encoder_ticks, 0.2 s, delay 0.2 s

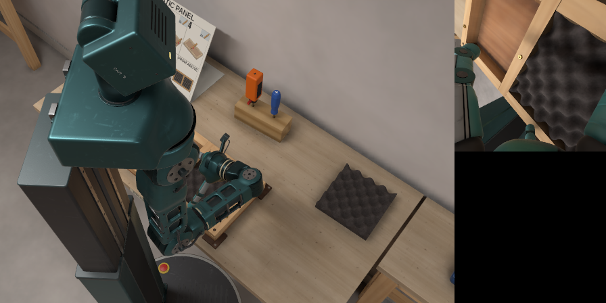R joints -41 -11 100 76 -101 88, 99 270 83, -49 35 -80, 62 -50 -60, 148, tips 0 -84 152, 99 57 134, -99 57 134. Torso joints 830. Base. Camera 222 -482 1351, -3 55 -84, 100 5 0
1578,1928,3187,2918,900,3054,148,0,-84,152,99,57,134,-99,57,134,830,0,0,2048

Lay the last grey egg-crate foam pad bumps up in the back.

1575,1922,3273,2910,884,3085,148,0,-84,152,99,57,133,-99,58,133,830,0,0,2048
